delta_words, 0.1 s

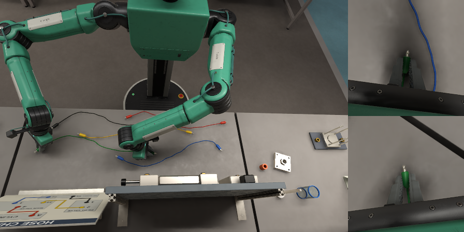R -488 919 260, -29 90 -32, -73 1 68, 13. L 5 923 253, 45 89 -3, -6 0 -100, 13. Base. Camera 939, 11 89 44, 99 -13 0

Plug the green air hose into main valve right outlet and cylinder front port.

R right 3 up 31 ccw 2 close 13 L left 2 up 20 cw 2 close 12 B500500500
